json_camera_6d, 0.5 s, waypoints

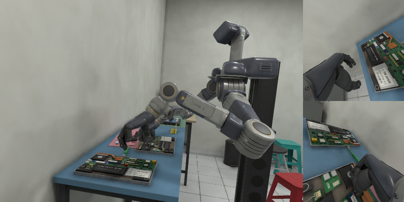R -35 247 1142, -14 99 -8, -85 -16 -50, 0, tips 21 44 80, 18 46 124, 6 43 74, -10 40 66, -22 39 59. L -62 166 751, -7 99 11, 100 6 3, 52, tips 15 -13 124, 24 -80 125, 7 -80 125, -10 -40 66, -22 -39 60. Base. Camera 404, 7 -99 -11
{"right": {"position": [-0.035, 0.247, 1.142], "rotation": [0.508, 0.006, -0.861, -0.850, -0.159, -0.503], "gripper": 0.000, "thumb": [0.021, 0.044, 0.080], "index": [0.018, 0.046, 0.124], "middle": [0.006, 0.043, 0.074], "ring": [-0.010, 0.040, 0.066], "little": [-0.022, 0.039, 0.059]}, "left": {"position": [-0.062, 0.166, 0.751], "rotation": [-0.023, -0.112, 0.993, 0.998, 0.062, 0.030], "gripper": 0.052, "thumb": [0.015, -0.013, 0.124], "index": [0.024, -0.080, 0.125], "middle": [0.007, -0.080, 0.125], "ring": [-0.010, -0.040, 0.066], "little": [-0.022, -0.039, 0.060]}, "base": [0.000, 0.000, 0.000]}

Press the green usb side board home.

{"right": {"position": [0.001, 0.231, 1.132], "rotation": [0.506, 0.008, -0.862, -0.854, -0.138, -0.502], "gripper": 0.000, "thumb": [0.021, 0.044, 0.081], "index": [0.017, 0.049, 0.125], "middle": [0.006, 0.043, 0.074], "ring": [-0.010, 0.040, 0.067], "little": [-0.022, 0.039, 0.060]}, "left": {"position": [-0.063, 0.165, 0.751], "rotation": [-0.023, -0.112, 0.993, 0.998, 0.062, 0.030], "gripper": 0.052, "thumb": [0.015, -0.013, 0.124], "index": [0.024, -0.080, 0.125], "middle": [0.007, -0.080, 0.125], "ring": [-0.010, -0.040, 0.066], "little": [-0.021, -0.039, 0.060]}, "base": [0.000, 0.000, 0.000]}
